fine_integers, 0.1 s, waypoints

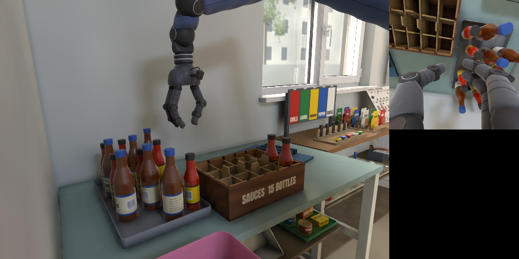R 748 39 261, -1 0 -100, 18 98 0, 37, tips 0 -30 177, 15 29 178, -15 29 178. Base. Camera 206 560 387, 68 -70 -21, -72 -69 -4
74762,3869,26088,-2798,-31227,-23,3651,0,-3038,17669,1517,2855,17833,-1517,2871,17844,0,0,0

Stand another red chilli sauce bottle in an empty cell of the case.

79201,10409,26502,-2788,-31321,-114,3622,0,-3045,17666,1517,2867,17827,-1517,2883,17839,20,22,3
